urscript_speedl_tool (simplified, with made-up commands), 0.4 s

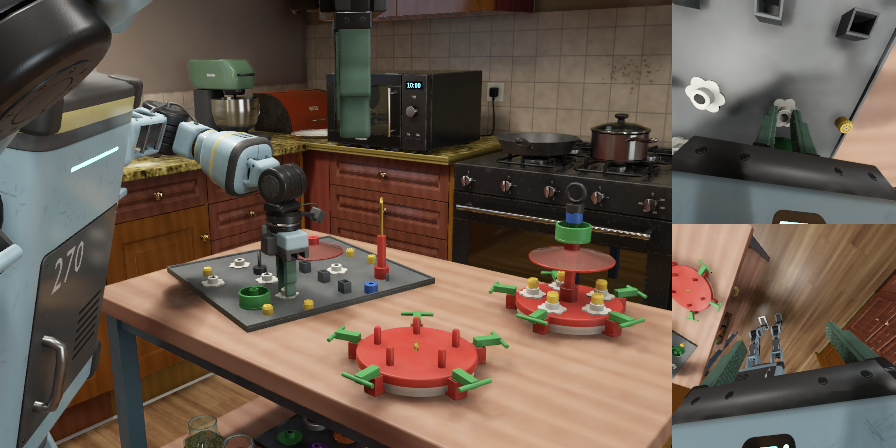R 11 48 530, 0 100 0, 2 0 -100, 110. L -105 447 1229, 0 100 0, 49 0 -87, 19. Base. Camera 473, 0 25 97, 100 2 0

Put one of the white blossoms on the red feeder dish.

right: speedl(in_tool([0.000, 0.000, 0.000, 0.00, 0.00, 0.00]), a=5)
right: rq_move(0)
left: speedl(in_tool([0.001, 0.036, -0.063, 0.00, 0.00, 0.04]), a=5)
left: rq_move(217)
set_base([0.000, 0.000, 0.000])
